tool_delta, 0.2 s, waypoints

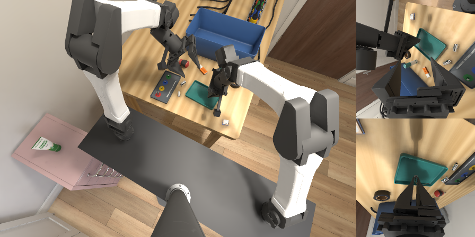R 143 629 355, -14 93 34, -95 -23 23, 7. L 49 516 404, 68 71 -20, -73 68 -4, 75. Camera 680, 0 93 36, 100 0 0

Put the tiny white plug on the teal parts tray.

R504493518500500500498 L500500500
